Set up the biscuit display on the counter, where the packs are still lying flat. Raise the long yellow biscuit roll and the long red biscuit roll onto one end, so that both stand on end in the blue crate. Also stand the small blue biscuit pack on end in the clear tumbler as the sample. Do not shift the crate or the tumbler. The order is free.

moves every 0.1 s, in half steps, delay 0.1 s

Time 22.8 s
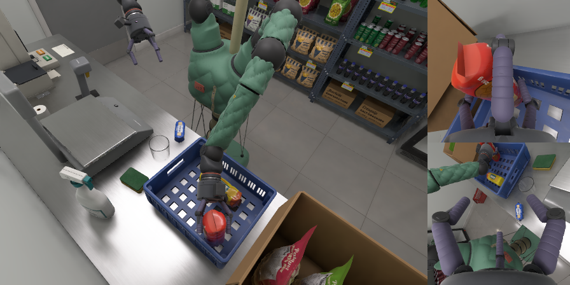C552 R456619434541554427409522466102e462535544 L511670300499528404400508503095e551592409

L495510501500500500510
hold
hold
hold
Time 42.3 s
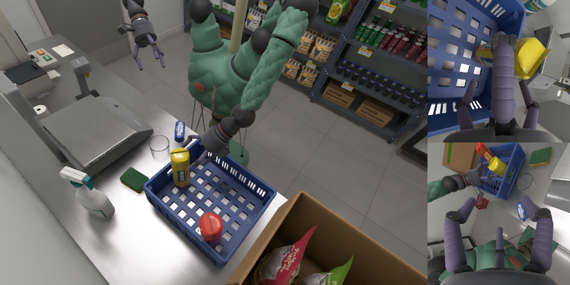C552 R458625434534554423407531481085e463536544 L496668362435572476429431486102e571564430

R520550502515542478500 L575384527
R519552504516540479500 L579384527
R519550504518540480500 L585388528
R519550504519540479500 L589398530
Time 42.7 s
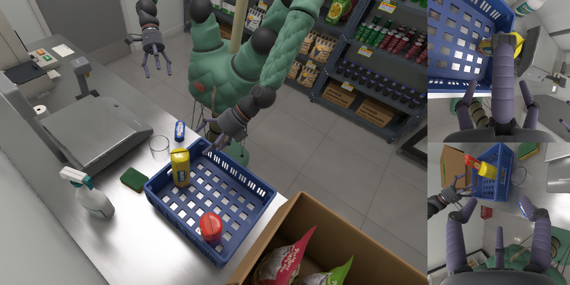C552 R462634434522557420410543506082e464538543 L508649366435572476429431486102e580551442

R520550505521540480500 L589408530
R520550505521538480500 L573428526
R520548505523538481500 L554448519
R519548504524536482500 L531470511
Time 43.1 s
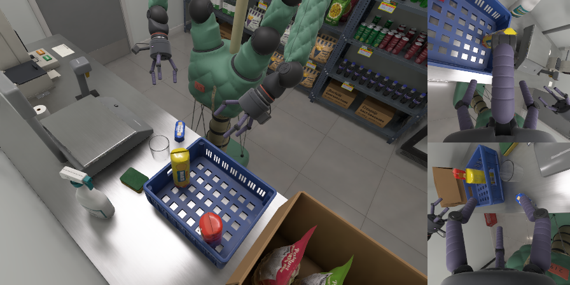C552 R465643434511564424420552532082e467541541 L523634370435572476429431486102e586543455

R519548504526536483500
R518548505526536483500
R519548506528536484500
R519546506529534482500
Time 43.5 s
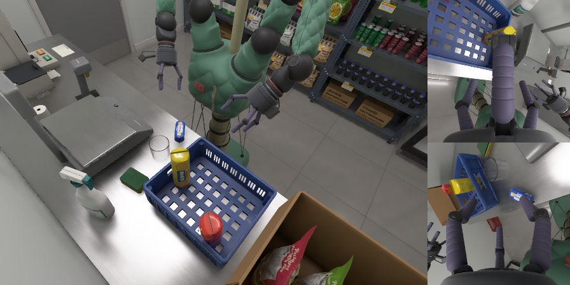C552 R468652434503574432436553555082e470546538 L527630371435572477429431486102e587542458

R519546506531534483500
R519546506531534483500
R520546505531532486500
R522546506533532487500
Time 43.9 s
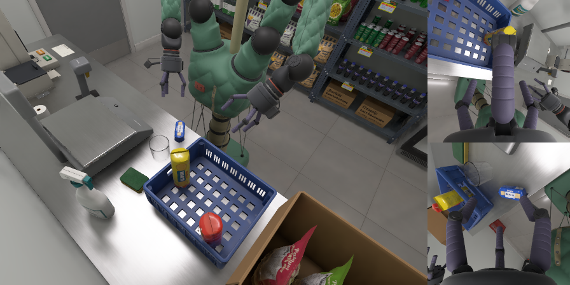C552 R471660435499584446454547575082e471549532 L527630371435572477429431486102e587542458

R521546507533532487500
R519546506535532488500
R519546506535530488500
R519546506535528488500
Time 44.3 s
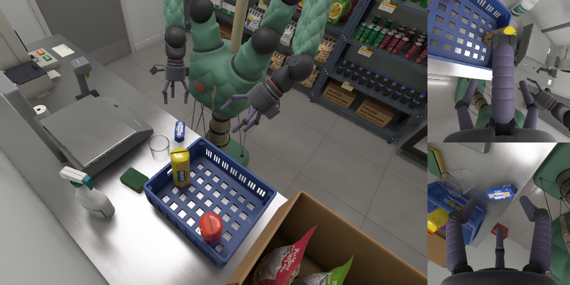C552 R475668435497593464473534590082e471552521 L527630371435572477429431486102e587542458

R519548506534526489500
R516556504528522491500
R512560502522518494500
R506556501
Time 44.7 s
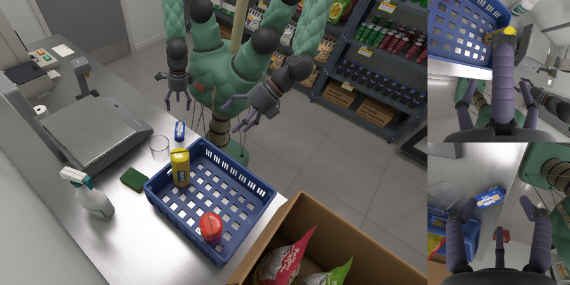C552 R478677436499599484490516598082e471556508 L527630371435572477429431486102e587541458

R503544502505506499500
R501526503
hold
hold
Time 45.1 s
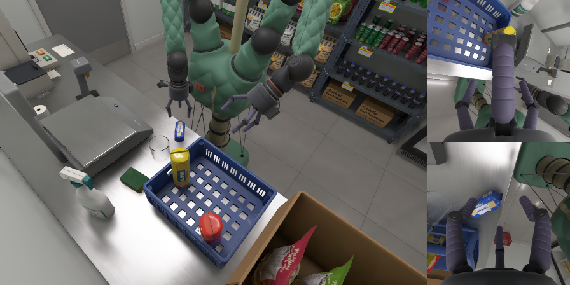C552 R479686436500599490495510599082e470561501 L527630371435572477429431486102e587541458

hold
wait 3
R500496504 L499496506
hold
R500496504
